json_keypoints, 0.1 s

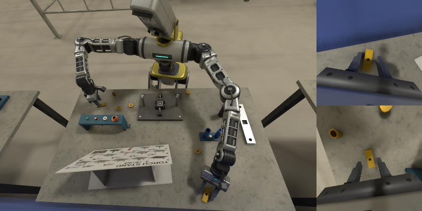R 370 -381 38, 0 0 -100, 90 43 0, 44. L 728 342 17, 68 -18 -71, -26 -97 0, 44. Base. Camera 781 183 800, -51 -19 -84, -24 97 -7
{"right": {"points": [370.3, -381.2, 158.4, 340.9, -394.9, 38.5, 398.5, -367.2, 38.3]}, "left": {"points": [645.5, 363.9, 102.0, 719.5, 311.6, 17.1, 735.8, 373.1, 17.3]}, "base": [0.0, 0.0, 0.000]}

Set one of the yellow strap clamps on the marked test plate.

{"left": {"points": [645.5, 363.9, 102.2, 724.7, 331.0, 17.4, 730.7, 353.9, 17.5]}}
